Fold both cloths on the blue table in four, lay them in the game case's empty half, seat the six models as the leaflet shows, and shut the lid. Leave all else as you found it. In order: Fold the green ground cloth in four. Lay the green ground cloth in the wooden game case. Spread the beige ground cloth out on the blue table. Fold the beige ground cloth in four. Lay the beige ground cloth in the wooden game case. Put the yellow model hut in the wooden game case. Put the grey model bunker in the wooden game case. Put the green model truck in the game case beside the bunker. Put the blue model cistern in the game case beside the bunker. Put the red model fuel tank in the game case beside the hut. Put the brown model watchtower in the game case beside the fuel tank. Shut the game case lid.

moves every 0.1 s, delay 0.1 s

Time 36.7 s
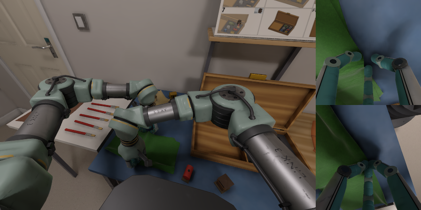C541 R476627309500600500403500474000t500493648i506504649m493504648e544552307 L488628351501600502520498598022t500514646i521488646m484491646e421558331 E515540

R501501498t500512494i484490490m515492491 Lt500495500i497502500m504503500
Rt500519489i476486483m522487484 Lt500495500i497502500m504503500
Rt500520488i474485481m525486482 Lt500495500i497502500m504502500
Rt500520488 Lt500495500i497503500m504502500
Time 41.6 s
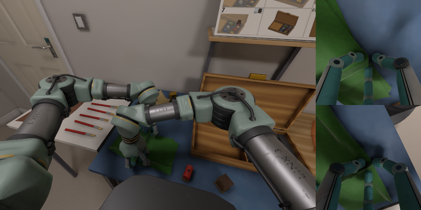C541 R477627311500600499401499485018t500485647i515509647m483510646e545553307 L489627347500600502538498592021t500517647i516491647m482490647e421557331 E515540

R502501501t500505500i495497500m504497500 L499500497t500495500i495502500m505502500
R502501502t500505500i495497500m504497500 L499500496t500495500i495502500m505502500
Rt500506500i494497499m504497500 Lt500495500i495503500m505502500
R501501502t500506500i494496499m505497500 L499501496t500495500i495503500m505502500
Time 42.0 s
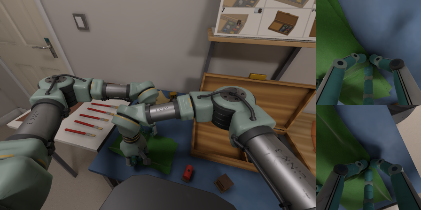C541 R477627312500600499401499485009t500490647i510506648m487508647e545553307 L489627347500600502538498592010t500511647i512494647m487492647e421557331 E515540

R502501502t500500499i494496499m505497500 Lt500495500i495503500m505502500
Ri497497498m505496499 L499501497t500494500i495503500m505503500
R502502501m506495499 L499501497t500493499i494502499m505503499
Rm506495499 Lt500492499i498500499m502501499
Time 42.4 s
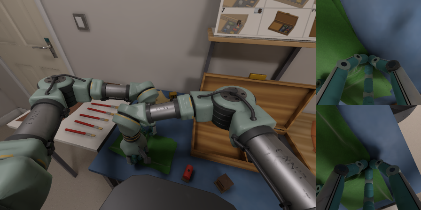C540 R477627313499600499401499485006t500489647i508506648m491507647e546553307 L489627346500600502538498592003t500507648i509496648m489495648e421557331 E515540

Rt500505498i492495496m505496497 L500502498500500500500t500491495i489505494m510505494
R501502499t500511495i484490491m512492492 Lt500485491i482510489m518510489
Rt500517491i477486485m518489486 Lt500481487i476513483m524514484
Rt500518490i477486483m519488485 Li477513484
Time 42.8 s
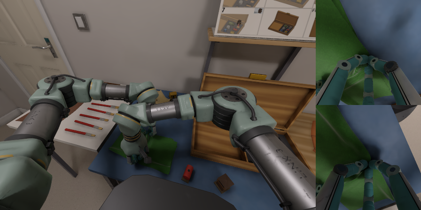C541 R477627313499600499401499485003t500490647i507505648m493505647e546553307 L489627346501600502539498592000t500505648i507496647m490495647e421557331 E515540

L500500499t500482489
R501496498m517488487 L499496499m523513485
R501490498 L499490499
R501481499 L500481499
R500474499t500516491i479488485 L501473498
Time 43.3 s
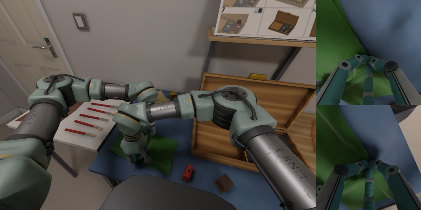C541 R477626313500600498401499485000t500491646i506504647m496505645e546553306 L488626346500600502538498592000t500504647i507497647m490495647e420557331 E515540

R501469498 L501469498
R500469498 L500469498
R500477499 L500477499
R500487499
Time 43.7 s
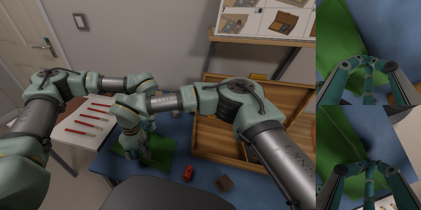C541 R477617313499600498401499485000t500491646i506503647m496506645e546547306 L488617346501600502538498592000t500504647i507497647m490495647e420552331 E515540

R501494499 L501494499
hold
hold
hold
hold
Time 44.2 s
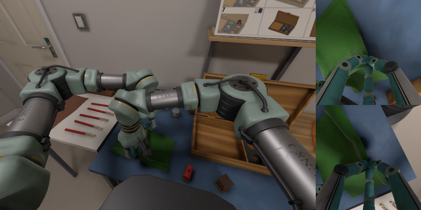C541 R477615313499600498401499485000t500491646i506503647m496506645e547545306 L488615346501600502538498592000t500504647i507497647m490495647e420550330 E515540

R503494499502499501500 L503494500
R507487501503499501500 L507487501499499500500
R514476503506497502500 L513476504499498500500
R521466505508496503500 L520466507498496501500
R530458507509495504500 L529458510498496501500
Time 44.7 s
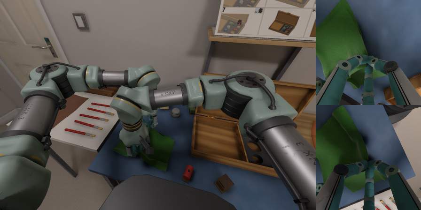C541 R480611313498600502401499484000t500491646i506503647m496506645e549542306 L491611346501600501537499593000t500504647i507497647m490495647e422548331 E515540

R538454509509495504500 L537454511
R547455510506495503500 L545455512
R553458512504496503500 L551458513
R558462512501497503500 L556462513501500500500
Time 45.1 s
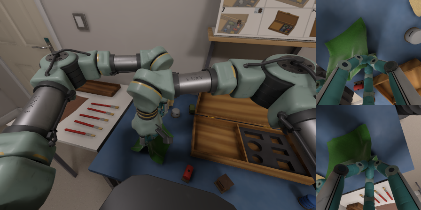C541 R492598317494599511403496478000t500491646i506503647m496506645e562533304 L502598351500600499534501594000t500504647i507497647m490495647e433540333 E515540

R562467512499498503500 L560466513502501499500
R565474511498498503500 L563473511503501498500
R567480510498499503500 L565480510504501497500
R569488509499499503500 L567488508504501496500
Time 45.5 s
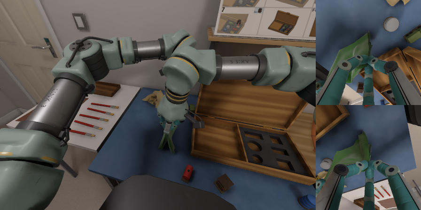C541 R511588321490599510403493475000t500491646i506503647m496505645e582527298 L521588355501600500535499594000t500504647i507497647m490495647e451532332 E515540

R571494508499499503500 L568494507505502495500
R571500506499498503500 L567499505506502494500
R569505503498499504500 L566505502506501494500
R565512499498499504500 L562512498506501493500
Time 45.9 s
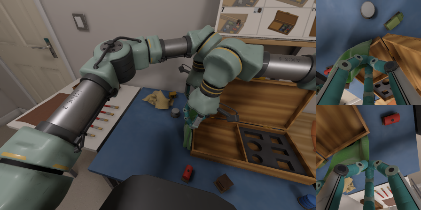C541 R533586324486599509404488474000t500491646i506503647m496505645e601528288 L542586358506600505537493593000t500504647i507497647m490495647e471532329 E515540

R561519495498499504500 L559520493506501493500
R557527491499499504500 L554526490506501493500
R553532488499500504500 L551532487506500494500
R549535486499500503500 L548534485506500494500
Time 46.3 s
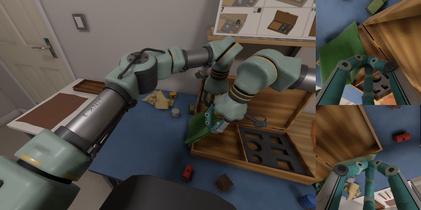C541 R552593323481598506405483473000t500491646i506503647m496505645e617535277 L561593356512599511537485592000t500504647i507497647m490495647e487537324 E515540

R546536486499500503500 L545535485506500494500
R542535487499500503500 L541535486505500494500
R539534488499500503500 L537534487505500494500
R534532489 L532532488505500494500
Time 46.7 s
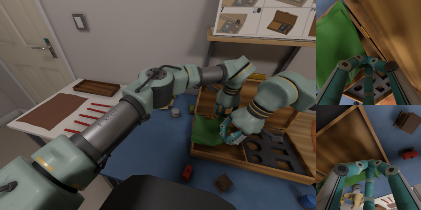C541 R567604319477597505406479474000t500491646i506503647m496505645e627544266 L576604353518597517536478591000t500504647i507497647m490495647e497546320 E515540

R530530490500500502500 L528530489505500494500
R524526492 L522526491504500495500
R519521494 L517522493503500496500
R513516495 L512515494503500497500
